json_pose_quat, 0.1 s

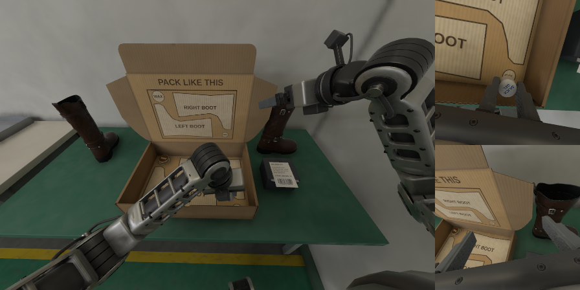R 455 -267 350, 82 14 -56, 17 -99 0, 110. L 348 -101 109, 16 -27 -95, -23 -94 23, 27. Base. Head -12 42. Camera 122 -17 526, 73 -15 -67, -21 -98 0
{"right": {"position": [0.455, -0.267, 0.350], "rotation": [0.041, -0.880, -0.075, -0.468], "gripper": 0.110}, "left": {"position": [0.348, -0.101, 0.109], "rotation": [0.128, 0.981, -0.106, 0.097], "gripper": 0.027}, "base": [0.000, 0.000, 0.000], "head": [-0.209, 0.733]}

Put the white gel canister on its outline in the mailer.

{"right": {"rotation": [0.042, -0.880, -0.075, -0.467]}, "left": {"position": [0.343, -0.122, 0.098], "rotation": [0.065, 0.984, -0.117, 0.115], "gripper": 0.024}}
